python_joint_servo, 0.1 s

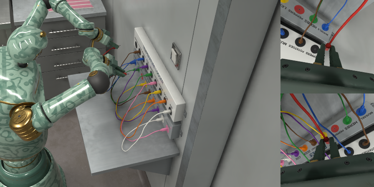R joints 123 -7 -107 91 -146 90 -81, 569 109 163, 75 5 -66, 19 94 29, 13. L joints 145 55 -125 126 -142 80 -102, 571 274 218, 73 12 -68, -34 92 -20, 13. Torso joints 229. Base. Camera 220 -1159 1269, 24 68 -69, 96 -29 5
right.servo_j([2.153, -0.113, -1.874, 1.596, -2.554, 1.572, -1.411])
right.gripper.move(0.013)
left.servo_j([2.535, 0.965, -2.180, 2.191, -2.470, 1.400, -1.779])
left.gripper.move(0.013)
torso.move(0.229)
base.move(0.000, 0.000, 0.000)

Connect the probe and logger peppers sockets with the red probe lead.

right.servo_j([2.039, -0.059, -1.897, 1.533, -2.612, 1.370, -1.451])
right.gripper.move(0.000)
left.servo_j([2.490, 1.004, -2.142, 2.088, -2.365, 1.217, -1.927])
left.gripper.move(0.000)
